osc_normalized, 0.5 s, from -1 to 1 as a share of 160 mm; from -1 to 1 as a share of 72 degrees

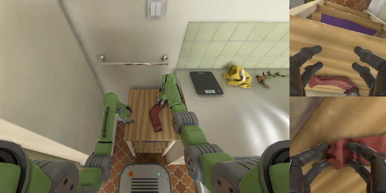R 611 -148 93, -2 3 -100, -72 69 4, 33, tips 19 -25 146, 18 24 145, -18 24 145, -18 -23 145. L 464 108 123, 7 -30 -95, 97 24 0, 60, tips 18 38 147, 18 -38 146, -18 -38 147, -18 38 147. Base. Head 0 53. Camera 107 0 844, 60 0 -80, 0 -100 0

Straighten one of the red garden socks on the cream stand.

[-0.027, 0.028, 0.001, 0.010, 0.006, 0.001, 0.92, 0.000, 0.045, -0.007, 0.000, -0.052, -0.008, 0.000, -0.052, -0.009, 0.000, 0.045, -0.006, 0.000, 0.000, 0.000, 0.000, 0.000, 0.000, 0.05, 0.000, 0.000, 0.000, 0.000, 0.000, 0.000, 0.000, 0.000, 0.000, 0.000, 0.000, 0.000, 0.000, 0.000, 0.000, 0.000, 0.000]
